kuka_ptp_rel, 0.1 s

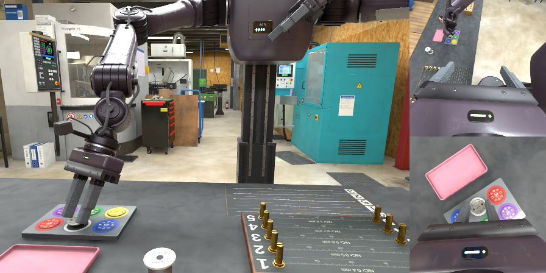R joints 63 49 -100 60 -32 -19 -54, 613 -451 36, 43 -23 -87, -47 -88 1, 35. L joints 75 53 -53 144 -64 10 -81, 305 -17 428, 5 -73 -68, -100 -6 -1, 110. Torso joints 927. Camera 1062 -185 277, -98 -4 -19, -4 100 1

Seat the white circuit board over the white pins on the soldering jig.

R: PTP_REL {A1 -0.11, A2 -0.13, A3 -0.02, A4 -0.21, A5 0.12, A6 0.06, A7 -0.03}
R: GRIP(29.6)
